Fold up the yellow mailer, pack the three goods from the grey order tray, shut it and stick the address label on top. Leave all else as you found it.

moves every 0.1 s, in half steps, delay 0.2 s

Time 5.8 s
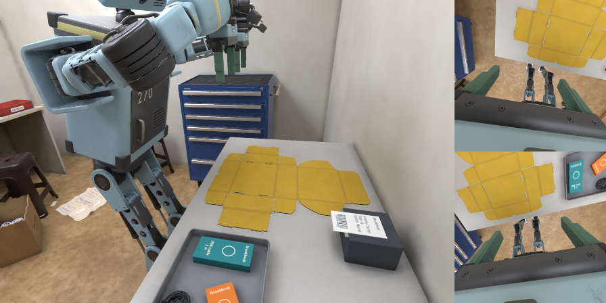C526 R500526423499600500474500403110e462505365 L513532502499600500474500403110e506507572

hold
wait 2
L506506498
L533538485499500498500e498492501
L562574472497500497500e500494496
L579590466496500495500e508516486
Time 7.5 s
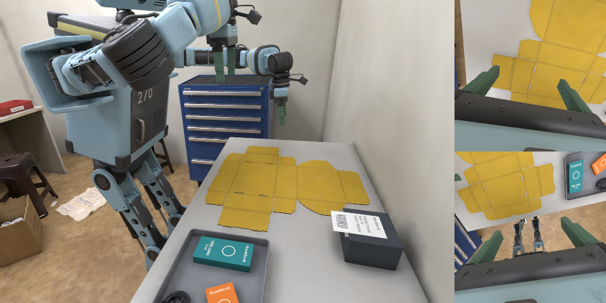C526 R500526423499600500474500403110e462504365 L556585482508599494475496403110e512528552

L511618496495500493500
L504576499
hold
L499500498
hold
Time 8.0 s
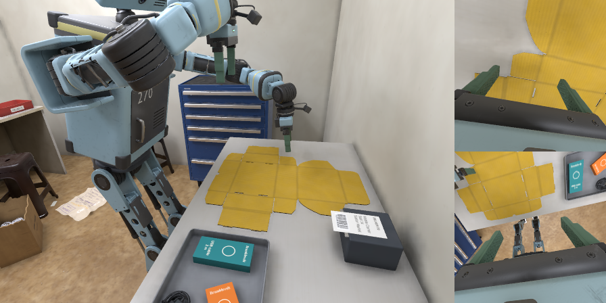C526 R500526423499600500474500403110e462504365 L560608480512599492475495403110e511539548

hold
R501502502
R498502507503502501500
R497504514508504504500 L500500500
R496508518512506504500
R495510526515508505500e499506498
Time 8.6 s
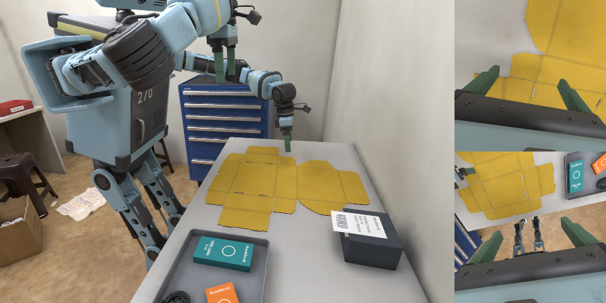C526 R500527424499600502473501404110e462505365 L560608481512599491475495403110e511539548

R491510533518510508500e499504498
R489508540521514511500e502508499
R488510547525516514500e502514499
R486508554528520517500e502514499
R483504558531522520500e499516498
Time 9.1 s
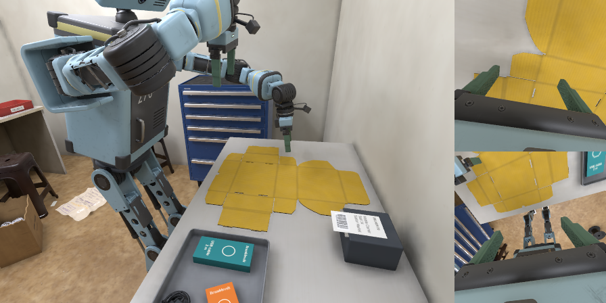C526 R498529432492598518463514408110e463508365 L560608481512599491475495403110e511539548

R483502562533526524500e501522497
R482492566537528529500e501520497
R481488569537530535500e501524497
R481478569537534542500e499524498
R484470570539536547500e499526498
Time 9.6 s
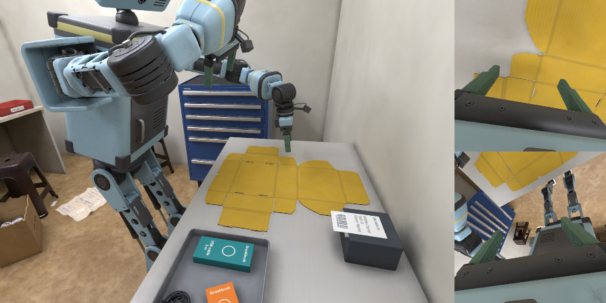C526 R493529449480585549438528426110e463513365 L560608481512599491475495403110e511539548

R489464566539538554500e499528496
R498456563540540562500e499530496
R507446557539542569500e497530497
R516442549537542576500e497532499
R528440541537540582500e496534500
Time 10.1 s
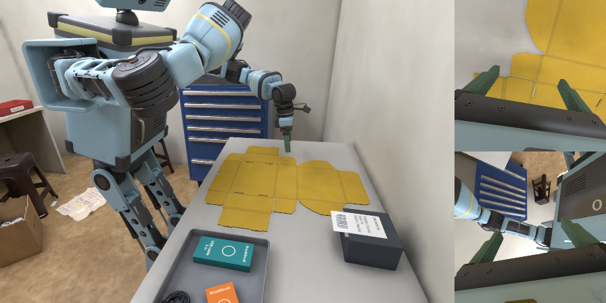C526 R491521466471553580410513458110e463518364 L560608481512599491475495403110e511539548

R542442531537538588500e495536498
R556446519538538595500e495536498
R572458509538536601500e495538498
R583468499537534604500
R592484489538532607500
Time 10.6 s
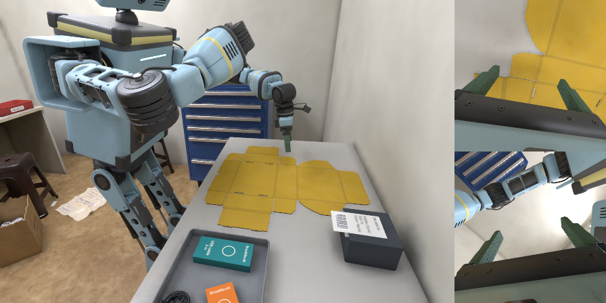C526 R502505476487498599420442488110e462528364 L560608481512599491475495403110e511539548

R599504480540530611500
R605528471540528613500
R604550465538528614500
R599574461540528613500
R589598458541528615500
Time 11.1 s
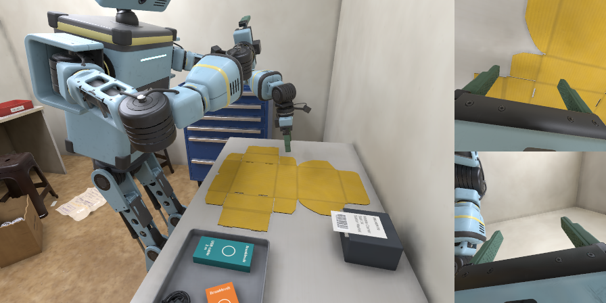C526 R527506471534473590501405470110e460537364 L560608481512599491475495403110e511539548

R574620457540528613500
R557632459539530609500e488532502
R542640463534532601500
R530636465522534586500
R520630469508534572500
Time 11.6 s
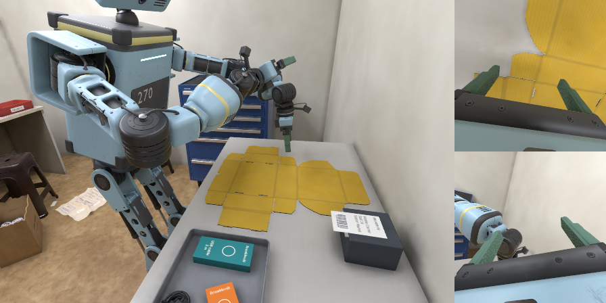C526 R547536460573501568564463432110e457546365 L560608481512599491475495403110e511539548

R511620472500532562500e504526522
R501614474496530557500e505528524
R489610476494526553500e505528524
R479602478491524550500e504524522
R469596480491522550500e502522523
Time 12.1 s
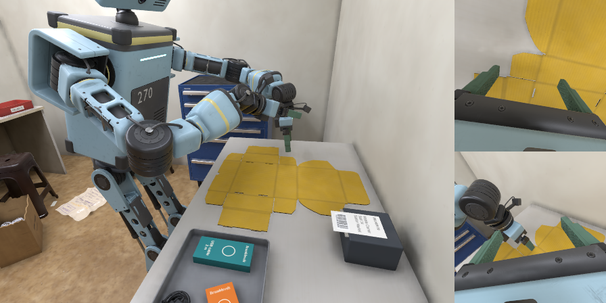C526 R550569452576545546550505413110e457554370 L560608481512599491475495403110e511539548

R462586478492522548500
R457578476493524545500
R455566470493528543500
R455554466492530541500
R456542463493530537500e507494502
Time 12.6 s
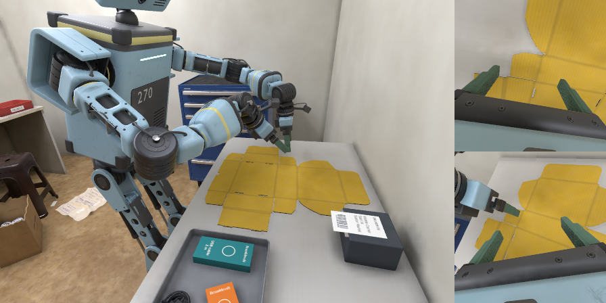C526 R540592446557578527525516404110e457558374 L560608481512599491475495403110e511539548

R457536465491530533500e506490500
R459528466489528528500e504492500
R463522469490524525500e504494500
R466518472491522521500e504496499
R471514474492520518500e504496500
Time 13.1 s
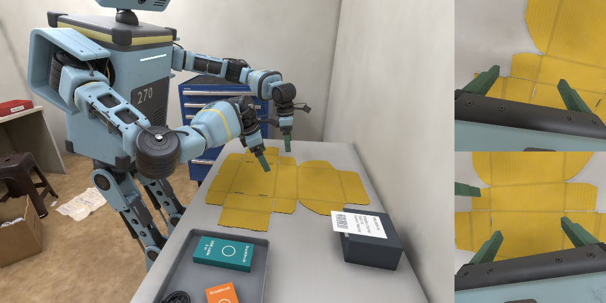C526 R528602437535593508494511401110e458557375 L560607481512599491475495403110e511539548

R475510479492516514500e503496501
R480508482493512511500e503496501
R484506487495510508500
R490504491496508508500
R494502496
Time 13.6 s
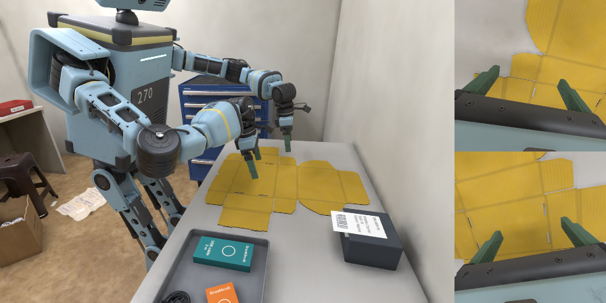C526 R522605431523597498478503402110e459556374 L560607481512599491475495403110e511539548

hold
hold
R500504504 L498506501
R501524525 L492538501e497512497
R504548545498500501500 L485570501e493526492
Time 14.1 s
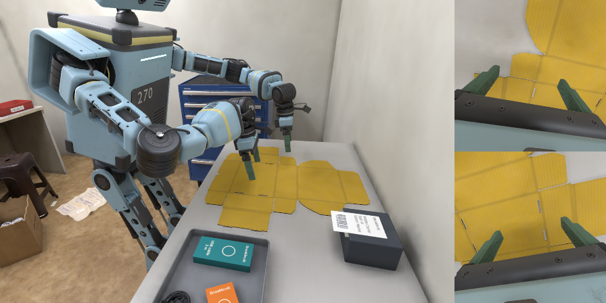C526 R520606430520598495475500403110e459556375 L560608481512599491475495403110e511539548

R505564547 L487574500
R506568538 L496562501501500502500
R501562521 L500544500
R502550510 L499528498
R501540504 L500514500
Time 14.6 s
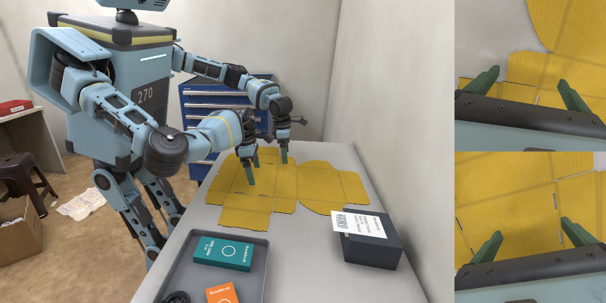C526 R521620440519598494475499403110e460563385 L558623481511599492474495403110e508547545

R499534503500498500500
R500520500
R499520498 L500506500498500501500
hold
hold
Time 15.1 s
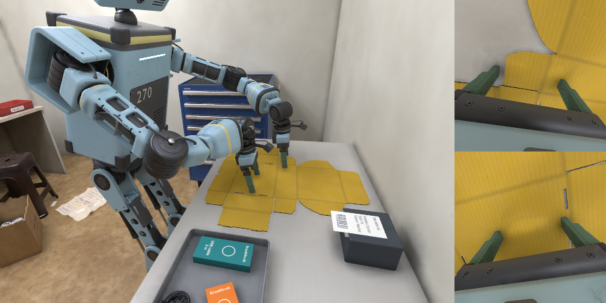C526 R521626440520598494475499403110e460565386 L557625481512599492474495403110e508547544

L497504493
L494502483
L494502479
L496500478
L497500482
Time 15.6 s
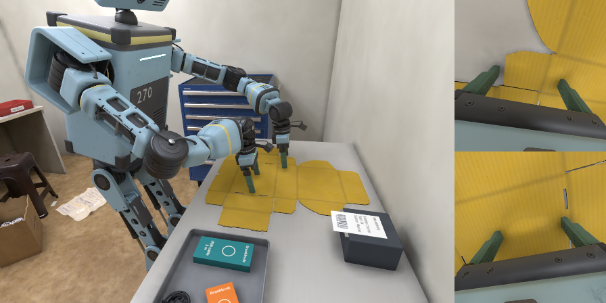C526 R521626440520598494475499403110e460565386 L557625479512599493474496403110e508547543

hold
L498496488
L497490486
L497484486
L498480484
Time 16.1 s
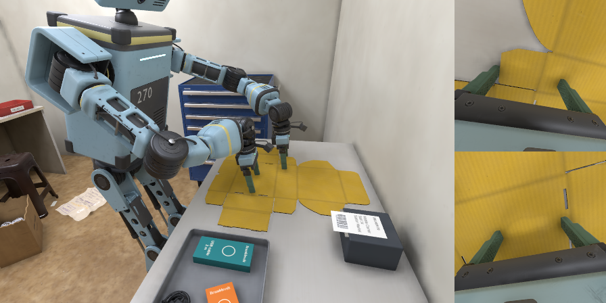C526 R521626440520598494475499403110e460565386 L557625478512599493475497403110e508548542

L498480484
L497478482
L495476481
L493476477
L495476474
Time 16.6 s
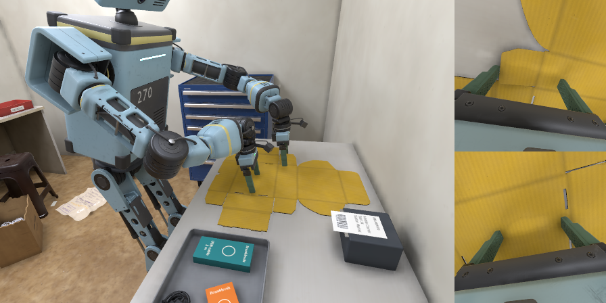C526 R521626440520598494475499403110e460565386 L557621478512599493475496403110e509546543

L493480477
L498496494
L503518514e499502520
L505542519
L506550511
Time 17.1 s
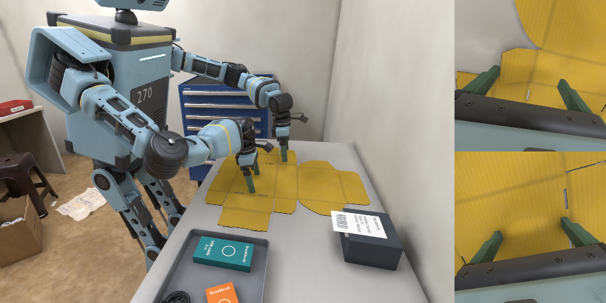C526 R521626440520598494475499403110e460565386 L556617476512599493474496403110e510544544

L501538497
L499510485
L497486482
L496468478
L493460471
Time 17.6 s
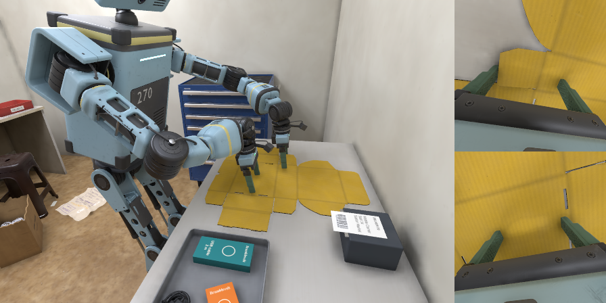C526 R521626440520598494475499403110e460565386 L556624478511599492475495403110e508547543

L492460462
L489466453
L487476447496502501480
L488488451493502503500
L492496462489502504467
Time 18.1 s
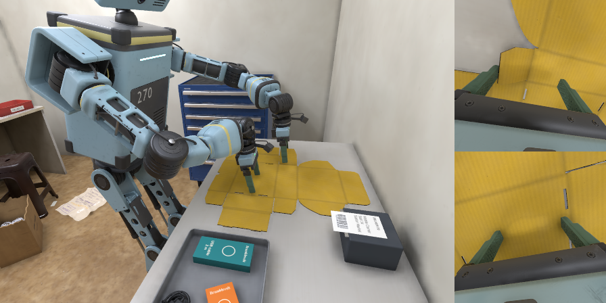C526 R521626440520598494475499403110e460565386 L555614471512599493475496403110e510543539

L496500472484502504500e500502500
L495506474482502504480
L496514478482504504500
L497524480482504504495
L498536484482502504500
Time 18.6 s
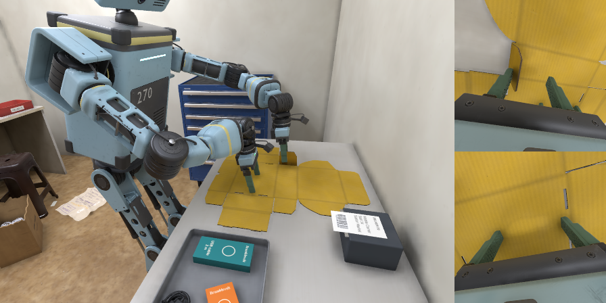C526 R521626440520598494475499403110e460565386 L552613462508598481473484405056e509544538

L500540487484500504500
L499540492
L501532497
L502518499500502500500
L503506501500502500505
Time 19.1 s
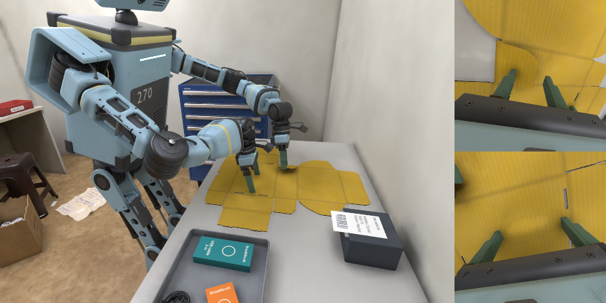C526 R521626440520598494475499403110e460565386 L551622459505595470473472408051e507551537

L505486507502500499500
L505460513504498500524
L509446524514498497500
L509454535519498495540e515458511
L508472561518498496540
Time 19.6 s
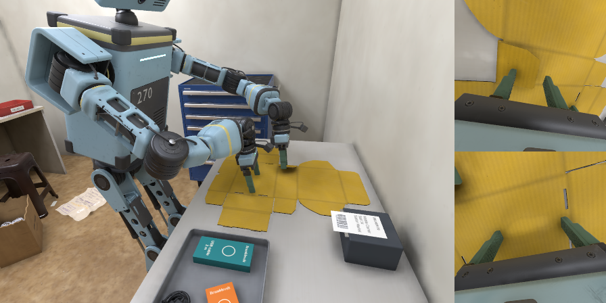C526 R521626440520598494475499403110e460565386 L552618460506596472473474407052e508549539

L500484585510498498540
L473496587504498500527
L446498572504500500500
L422502548504500500500e486494571
L409504532504500500500
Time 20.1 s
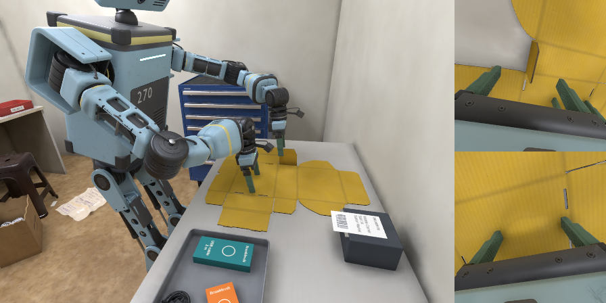C526 R521626440520598494475499403110e460565386 L549610479510598483474486405110e508542557

L405506527504500500500
L404506528504500500500
L404508528504498500500
L405512527504498500500e486506531
L412526527504500500500e486512525
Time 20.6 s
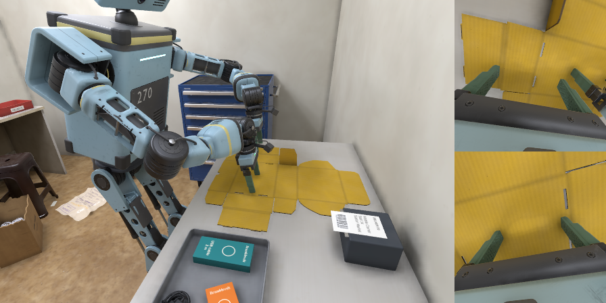C526 R521626440520598494475499403110e460565386 L526611487510599487473490404110e505542569

L426540524504500500500e483522517
L453556518504500500500e485528506
L483560506
L498550501
L502532499
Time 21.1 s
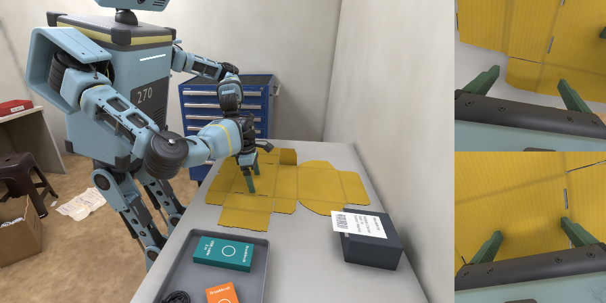C526 R521626440520598494475499403110e460565386 L505620494511599491474494404110e500548574

L502516499
L500512500500500500500
hold
hold
L499506492
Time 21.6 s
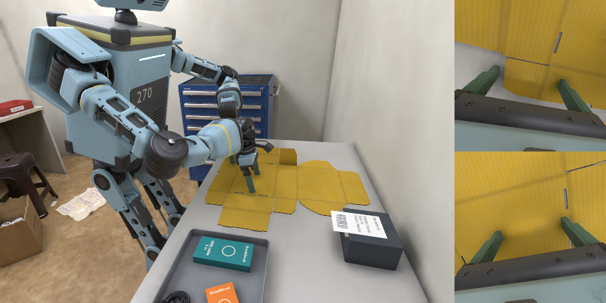C526 R521626440520598494475499403110e460565386 L505625494512599492474496403110e500550573

L498502484
L497500480
L498502484
L500502487
L500500487496502501500
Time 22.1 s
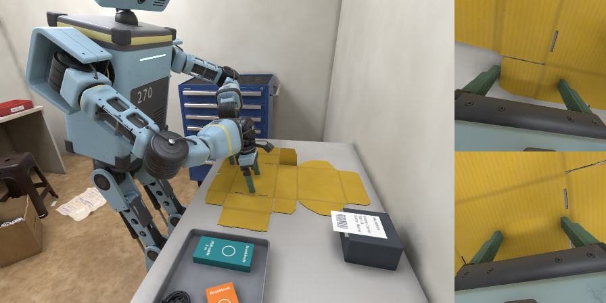C526 R521626440520598494475499403110e460565386 L504625492512599493474496403110e500551571

L500496487
L500492487
L500486487
L500482487
L501478485
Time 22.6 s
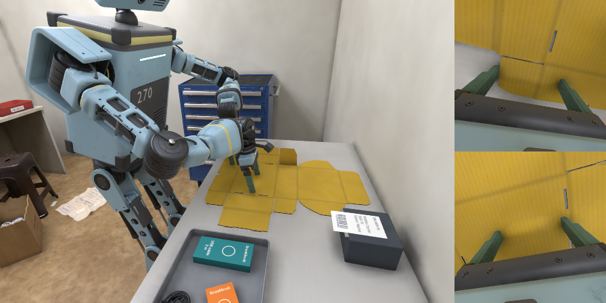C526 R521626440520598494475499403110e460565386 L504624492511599493475496403110e500551570

L500478483
L499476481
L499476479
L498476477
L499480479e508490493
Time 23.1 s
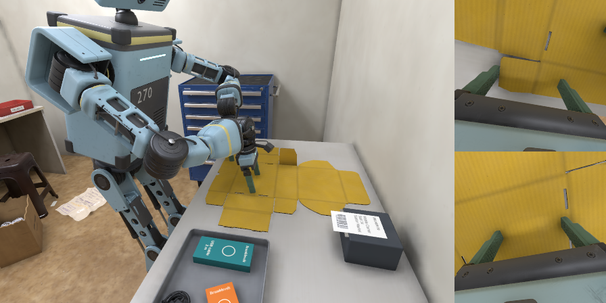C526 R521626440520598494476499403110e460565386 L504619491511599494474497403110e502549569

L503496497e502492510
L509518518e489498528
L510540522
L506552511
L500540496
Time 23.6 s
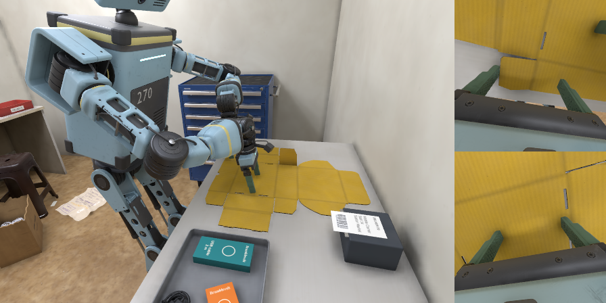C526 R521626440520598494476499403110e460565386 L504618491511599492474495404110e501548572

L499512485
L499484485
L497466480
L494458472
L491458465
